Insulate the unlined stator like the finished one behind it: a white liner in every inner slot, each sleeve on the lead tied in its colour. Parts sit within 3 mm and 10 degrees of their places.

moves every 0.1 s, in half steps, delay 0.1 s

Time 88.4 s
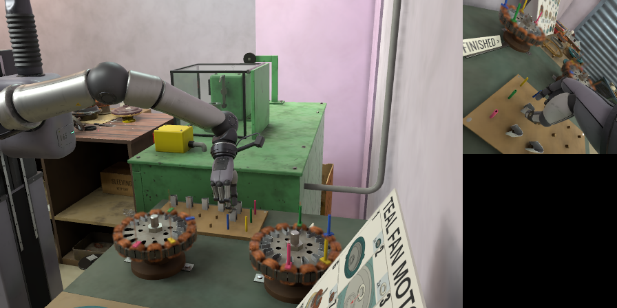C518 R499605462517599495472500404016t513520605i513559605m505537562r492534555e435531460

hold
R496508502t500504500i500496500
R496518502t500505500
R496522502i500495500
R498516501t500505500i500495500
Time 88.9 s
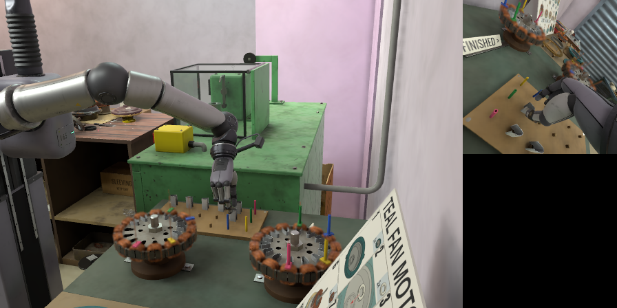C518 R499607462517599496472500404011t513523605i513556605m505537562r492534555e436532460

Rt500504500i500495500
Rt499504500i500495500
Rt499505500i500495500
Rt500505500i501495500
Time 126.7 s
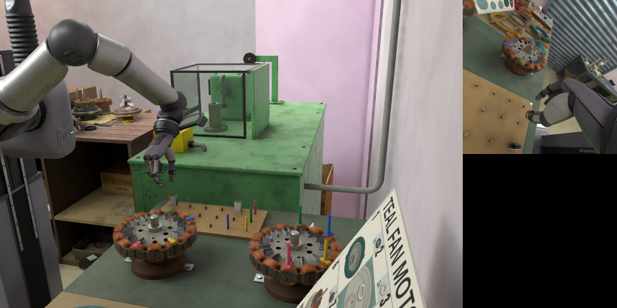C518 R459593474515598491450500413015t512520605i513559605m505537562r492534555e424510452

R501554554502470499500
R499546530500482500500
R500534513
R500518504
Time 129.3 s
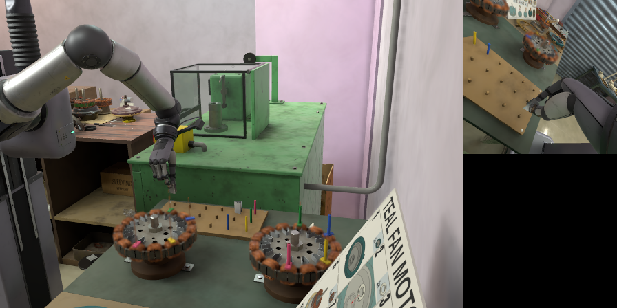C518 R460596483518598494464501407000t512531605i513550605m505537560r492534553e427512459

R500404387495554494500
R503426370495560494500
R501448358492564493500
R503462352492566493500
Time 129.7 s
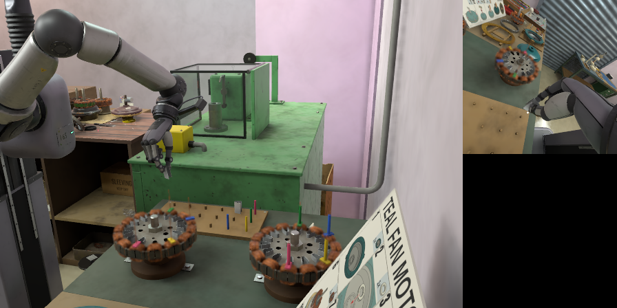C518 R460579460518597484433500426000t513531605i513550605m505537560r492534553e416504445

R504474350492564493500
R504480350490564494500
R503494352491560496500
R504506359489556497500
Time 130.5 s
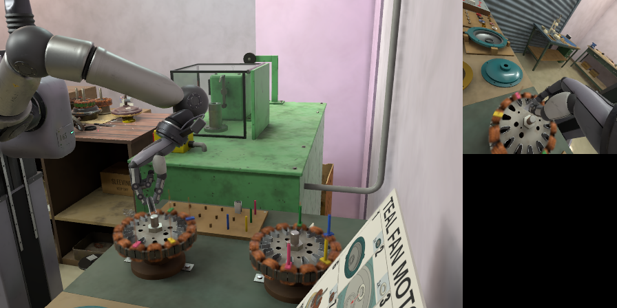C518 R461581416507595468403500478000t513531605i513550605m505537560r492534553e413512431

R502548479497510499500
R500532491
R498518496500502500500
R498510501
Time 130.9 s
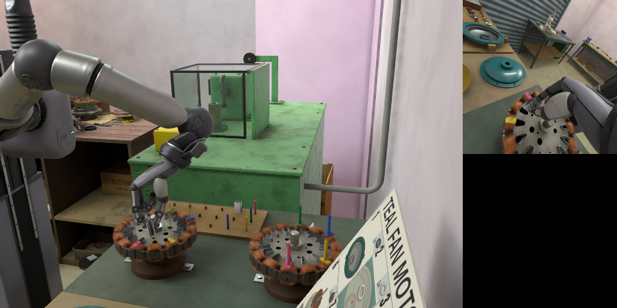C518 R462589411505594467401500484000t513531605i513550605m505537560r492534553e416518429

R498504501
hold
hold
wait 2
R508500503498508514500
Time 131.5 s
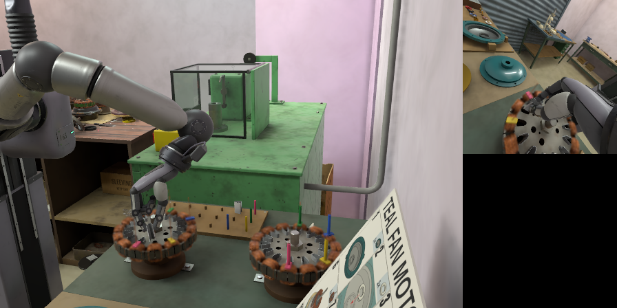C518 R462590411505594467401500484000t513531605i513550605m505537560r492534553e416519429

R513504503499514525500
R513506504498514523500
R508508503496508513500
R501506502
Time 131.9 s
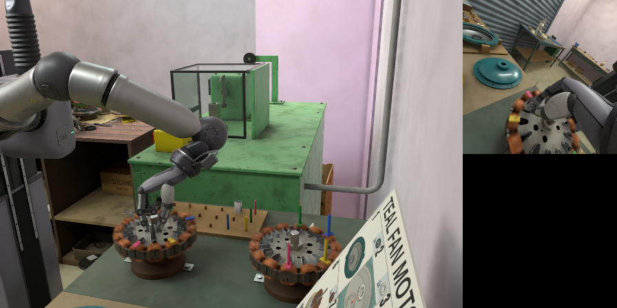C518 R463591411492594466401488491000t513531605i513550605m505537560r492534553e423525434

R497504504494500501500
R498504505
R498502505499500498500
R499500503509500500500
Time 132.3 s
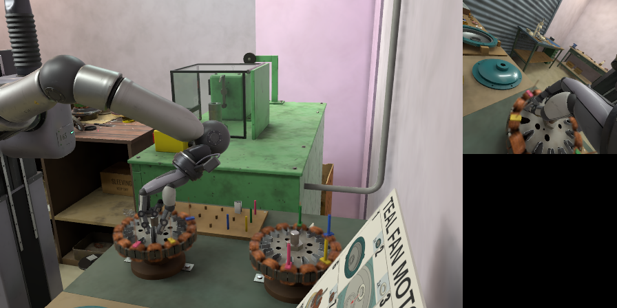C518 R463592411491593464401488492000t513531605i513550605m505537560r492534553e423525434

R499498498519500502500
R499500494525500505500
R500500491527500504500
R501500493522500504500
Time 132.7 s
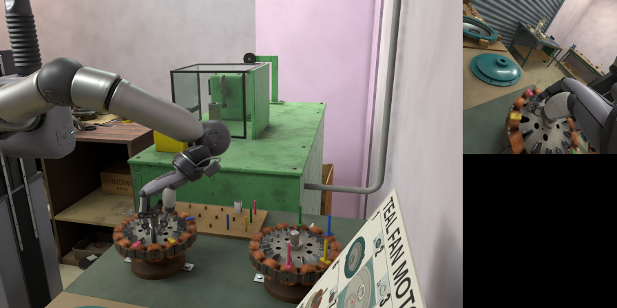C518 R463592411490596474401487490000t513531605i513550605m505537560r492534553e423526433

R499498494517500502500
hold
R498498501504500500500
hold
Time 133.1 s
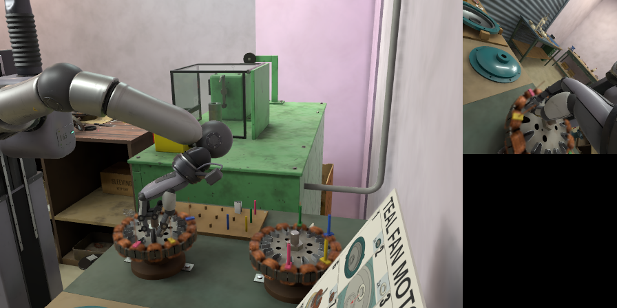C518 R463593410489598483402487489000t513531605i513550605m505537560r492534553e423529432

R499498503
hold
R498498501
R498502501
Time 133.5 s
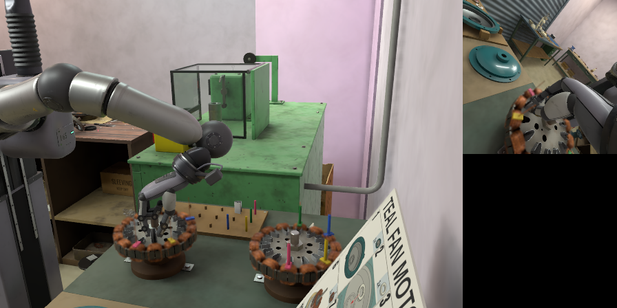C518 R463593410489598483402487489000t513531605i513550605m505537560r492534553e423529432

R498508501
R498510501
R499510503
R499508503
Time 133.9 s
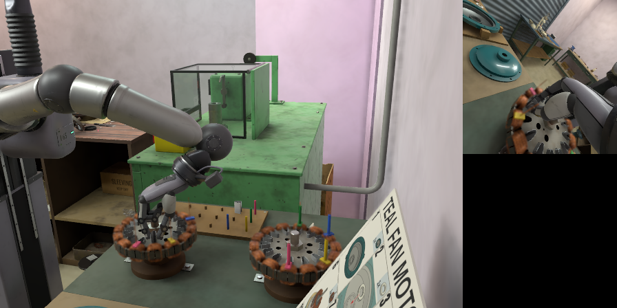C518 R463594410488598483402487489000t513531605i513550605m505537560r492534553e423530432

hold
hold
hold
Rt499502499m500500499
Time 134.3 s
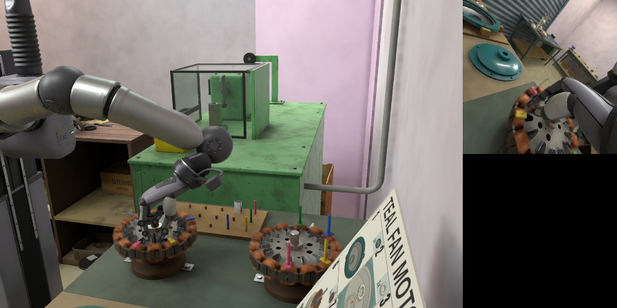C518 R463595410488598483402487489000t513531605i513550605m505537560r492534553e423530432

R498500501t500501500i500499500
Rt500499500i500501500m500500501
Rt501498500i500502500m500500501
Rt501496500i500504500
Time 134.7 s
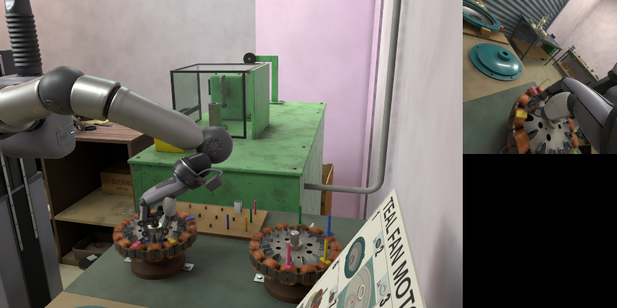C518 R463595410489598483402487489001t512530605i513551605m505537560r492534553e424530432

R499496503t500495500i499505500
R499478503500498500500t500488500i499508500r500500501
R501454506500494500500t500488500i500505500m500499501r500500502e495468512
R508418520499484498500t500493500i500503500m500500501e493440526
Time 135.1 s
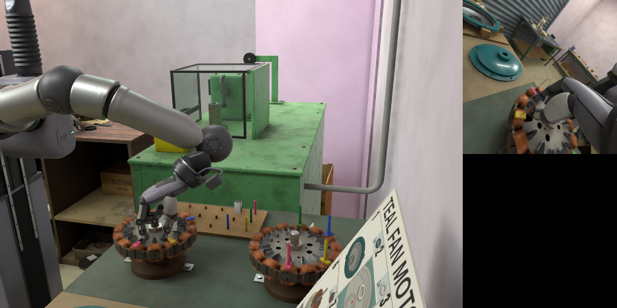C518 R464593410489598483402487488014t512521605i513558605m505537561r492534553e423528432

R522398543500472496500t500499500m500500501r500500502e494422546
R543410579500456496500m500500501e503428563
R562446612501444493500
R576490634501434493500
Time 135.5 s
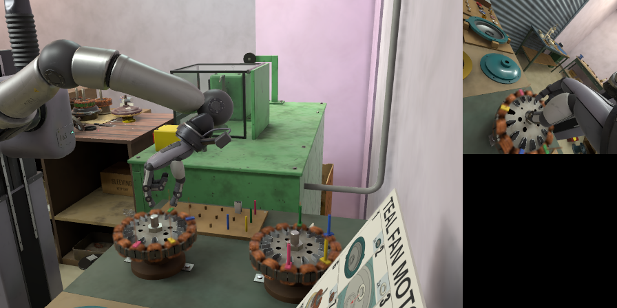C518 R470578420495598482406489466015t512520605i513559605m505537562r492534555e423517441

R581522640503428492500
R580544639504426494500
R577554636505426493500
R576560634507428492500
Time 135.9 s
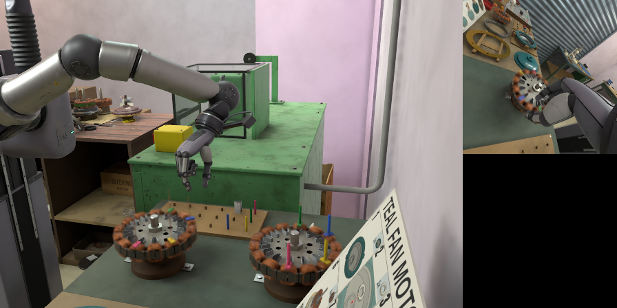C518 R485584444507598484429494430015t512520605i513559605m505537562r492534555e429518455

R575560632507430492500
R571558621506440495500
R564556607504450495500
R548558581504464495500
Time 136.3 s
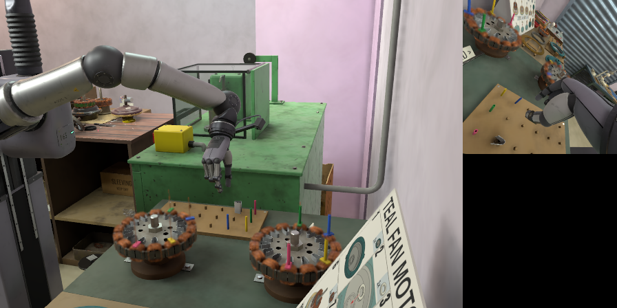C518 R496593463514599491456498410015t512520605i513559605m505537562r492534555e433523464

R532558558503474496500
R516548532504484498500
R507536514502490499500
R502520504
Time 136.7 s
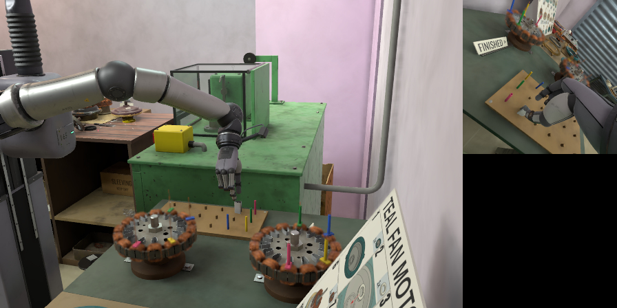C518 R502603473516599495470500405015t512520605i513559605m505537562r492534555e436531471

R498512501
hold
hold
hold
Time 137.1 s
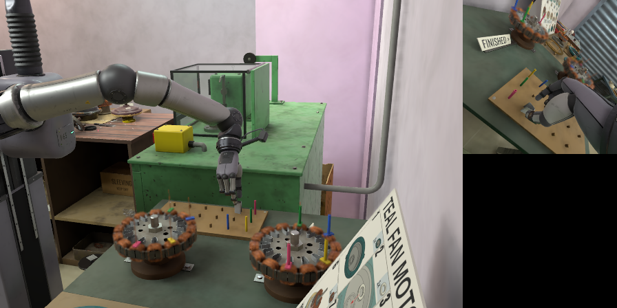C518 R502605473517598495471500404015t512520605i513559605m505537562r492534555e437533472

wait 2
R498508501500502500500t500505500i500495500
R496518502
R496522502t500505500i500495500
R498516501500502500500t500505500i500494500
R498508501t500505500i500495500
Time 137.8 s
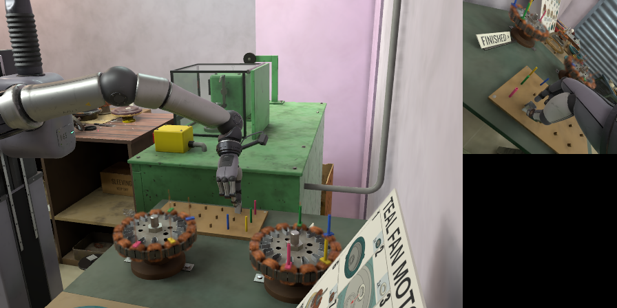C518 R502608473517599495471500404009t513524605i513554605m505537562r492534555e437535472

Rt500505500i501494500
Rt500505500i501494500
Rt500505500i501494500
Rt500503499i500496499
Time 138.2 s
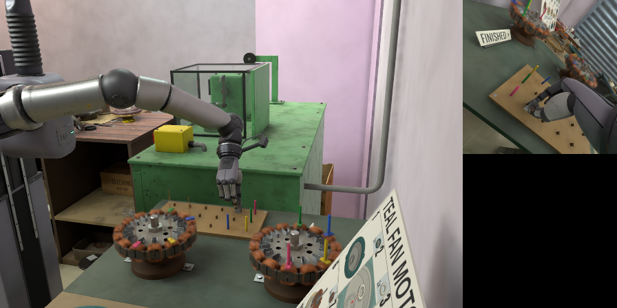C518 R502609473516599495470500405001t513529605i513549606m505537562r492534555e437536472

R498496501m500500498r500500499
R498480501r500500498
R497454499499502498500m500500497
R489416488498508496500e486442489
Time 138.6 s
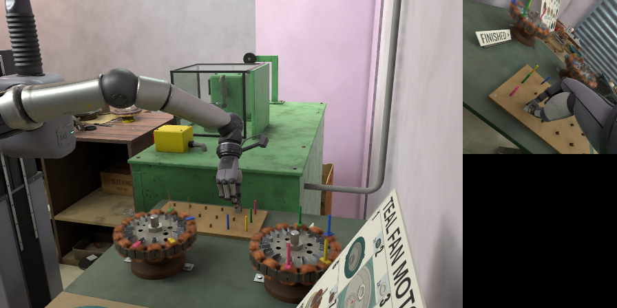C518 R502608473516599495470500405001t513529605i513548606m505537561r492534554e437535472

R477390469498516496500e476420476
R455380438497526495500
R436388411496532493500
R419408387495538491500
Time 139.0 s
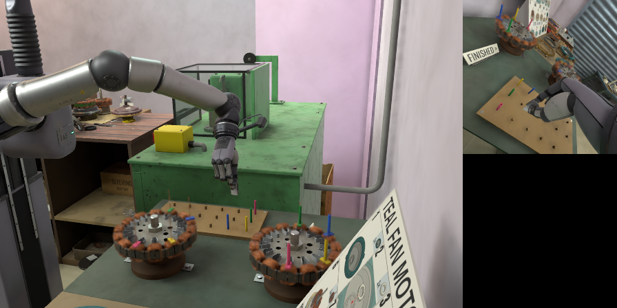C518 R499592468518598493463500407001t512529605i513548606m505537559r492534553e434523468

R413426374495540491500
R406442366494544492500
R407454363492544493500
R408472361492544493500
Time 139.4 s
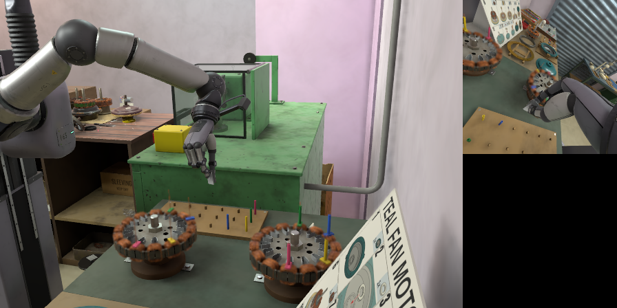C518 R485578447521597486443501418001t512529605i513548606m505537559r492534553e423508453

R413490362492540493500e437476429
R426520378493534495500
R445546398494528496500
R468564429495520498500
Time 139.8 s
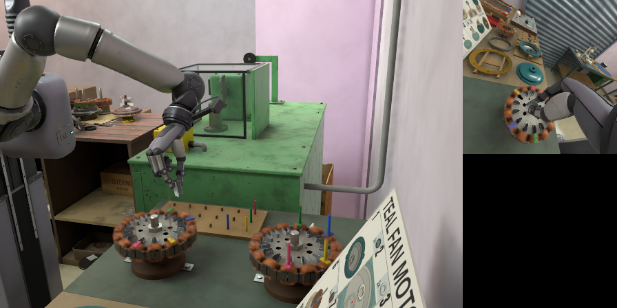C518 R469577421521595476423501436001t512529605i513548606m505537559r492534553e411504438

R485570454496514497500
R497558477497508499500
R500540491
R501520497
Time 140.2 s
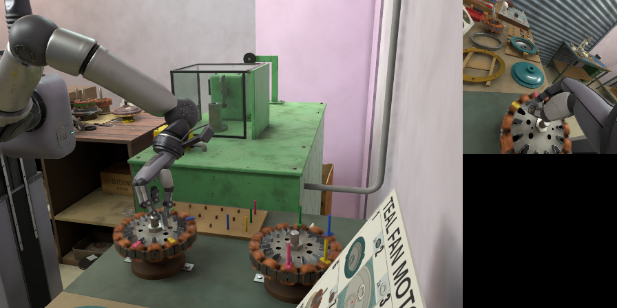C518 R466588413520594473418500442001t512529605i513548606m505537559r492534553e414509435

R500510500
R500502500499502498500
hold
hold
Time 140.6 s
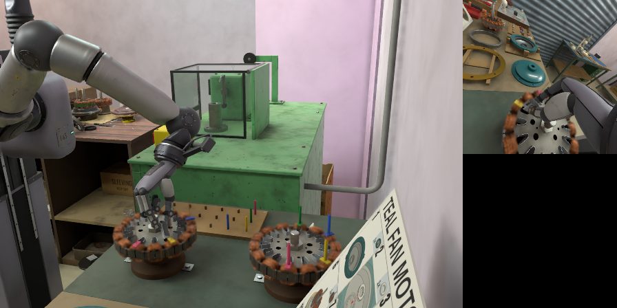C518 R466590412520594472418500443001t512529605i513548606m505537559r492534553e414510435

R499498503
hold
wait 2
R500502509495502507500
R502504512491506514500
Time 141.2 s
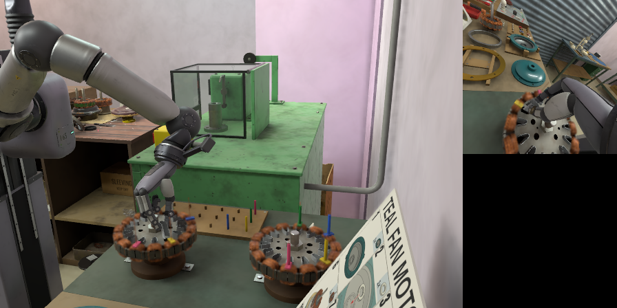C518 R466590412519594471418500443001t512529605i513548606m505537559r492534553e415510435

R502506512490506512500
R501506506492504506500
R499506503493502499500
R496506502
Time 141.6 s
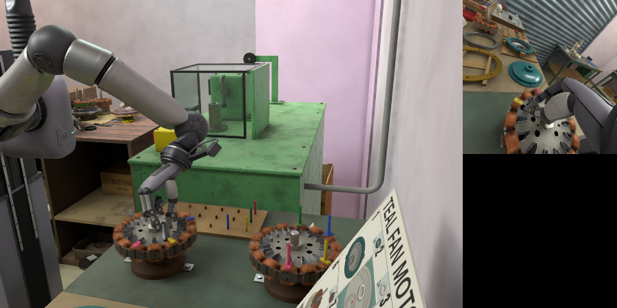C518 R467591413513593466416492446001t512529605i513548606m505537559r492534553e419512438

R497504504496500497500
R496502506500500500500
R499500503507500505500t501505499r500500499
R502500499514500511500
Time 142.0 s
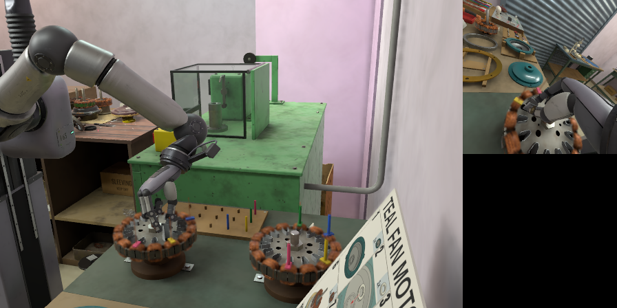C518 R466592414513593466416492446000t513529605i513547606m505537559r492534553e419512438

R504500494521500514500
R505500493523500515500
R504500494521500514500t500503499i501496498
R503500496514500511500
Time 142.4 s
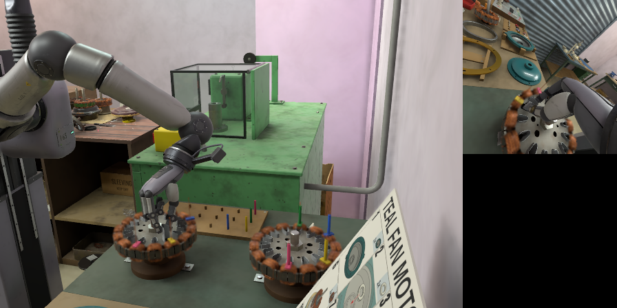C518 R467592413505597478417492445000t513530604i513548606m505537559r492534552e419515436

R502500499
hold
hold
hold
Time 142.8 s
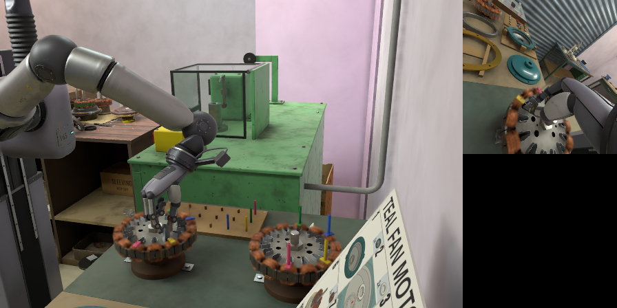C518 R467592413503598481417492445000t513530604i514547605m505537559r492534552e420516436

R497496504496500497500
R496492505490500494500
R494490510482500487500
R491488514476500483500
R493490513479498486500
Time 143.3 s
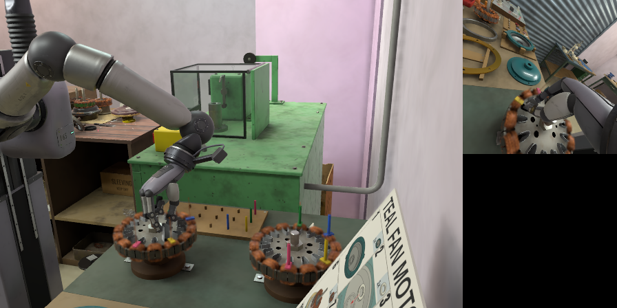C518 R467591413507596475417492445000t513530604i514547605m505537559r492534552e419515436

R495492507486500491500
R497496504
hold
hold
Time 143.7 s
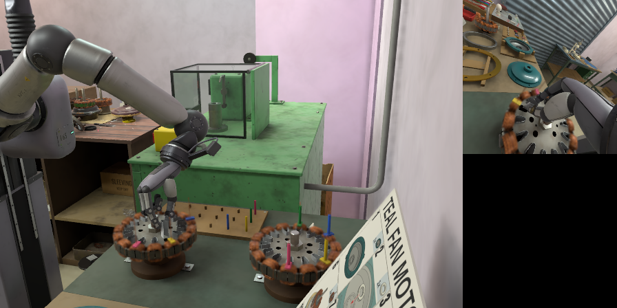C518 R466590414512594467416492446000t513530604i514547605m505537559r492534552e418512438

R499498503
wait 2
R500502500501500488500
R502506499502502479500
R499508498502502477500
R498506501499502485500
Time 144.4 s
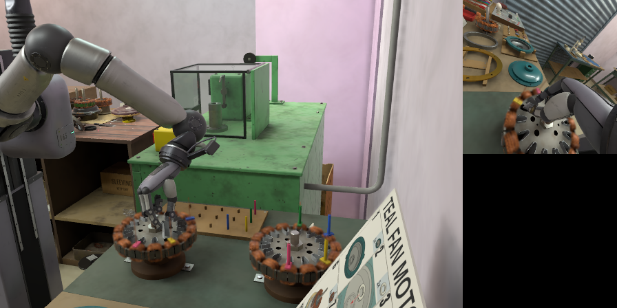C518 R467591414517593468416497446000t513530604i514547605m505537559r492534552e417511437

R497504504i500497500
R498502505
R499500503507500505500
R499500498515500512500
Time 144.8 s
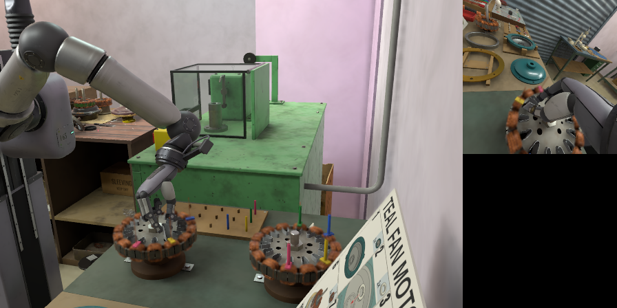C518 R467592414523592467415502447000t513530604i513548606m505537559r492534552e416510436

R504500494522500516500
R505500493523500515500
R504500495520500512500
R503500496514500509500
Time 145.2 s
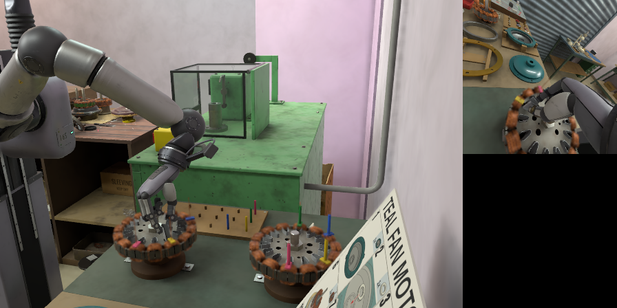C518 R467592413515597479415501447000t513530604i513547606m505537559r492534552e416514433

R502500499507500505500
hold
R501500502501500502500
hold
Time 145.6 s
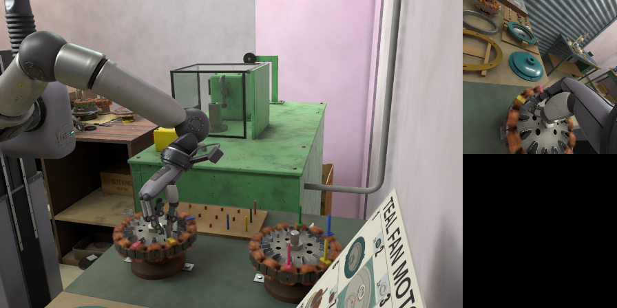C518 R467592413512598483415501447000t513530604i513547606m505537559r492534552e417515433

hold
R497494504495500496500
R496490506489500492500
R494488510480500488500
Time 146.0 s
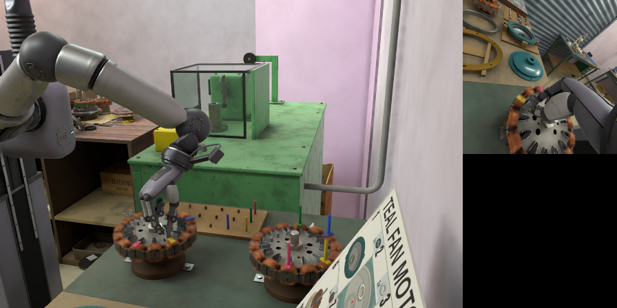C518 R467592413512598482415501447000t513530604i513547606m505537559r492534552e416514433

R491490514476500483500
R492492511479500486500
R495494507
hold
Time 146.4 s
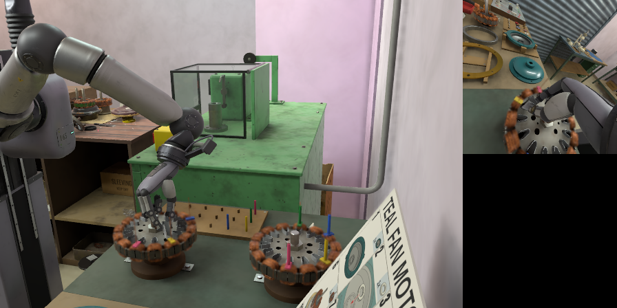C518 R467591414520594471415502447000t513530604i513547606m505537559r492534552e415511435

hold
hold
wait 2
R501504502492508506500
R504510503487516514500
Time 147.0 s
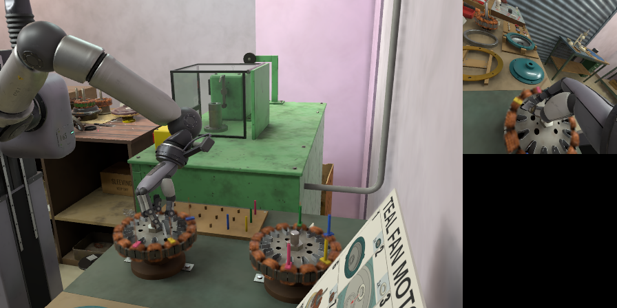C518 R466591414520593469415501448000t513530604i513547606m505537559r492534552e416511436

R503512505486516512500
R501510506
R497504504494502501500
R495502503498500501500
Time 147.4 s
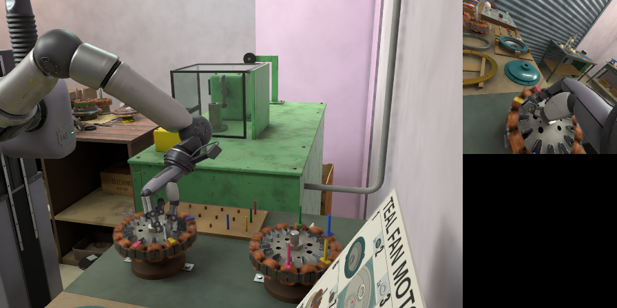C518 R467593414512592462411493454000t513530604i513547606m505537559r492534552e420514439

R498500501507500505500
R502498499516500510500
R504498495521500514500
R504498495522500516500
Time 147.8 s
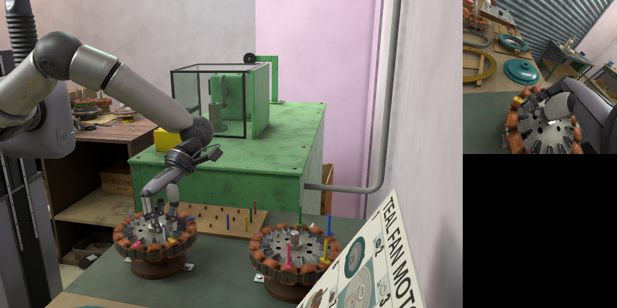C518 R467593414509594467412492454000t513530604i513547606m505537559r492534552e421515439

R504498495518500513500
R503498496514500509500
R501498497509500504500
Ri501496499
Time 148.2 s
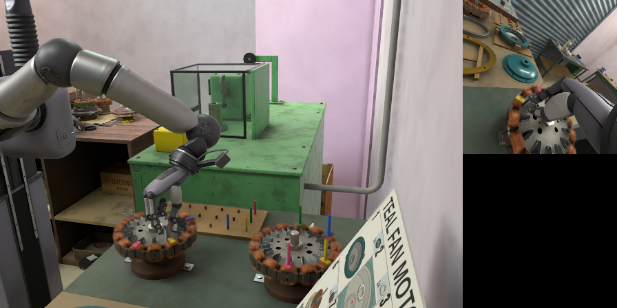C518 R467593413502597477412490453000t513530604i513547606m505537559r492534552e421518437

hold
hold
hold
R499502503
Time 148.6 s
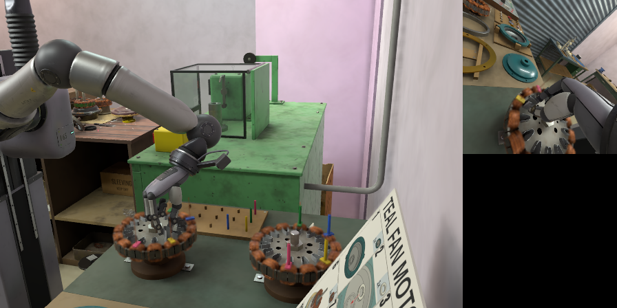C518 R467593413502598478412491453000t513530604i514547606m505537559r492534552e421518437

R499506503
R499510503
R499508503
R498506501
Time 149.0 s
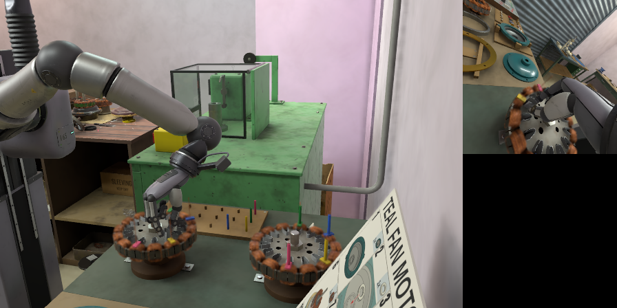C518 R467594413502597478412491453000t513530604i514547606m505537559r492534552e422519437

hold
hold
R499498503
hold
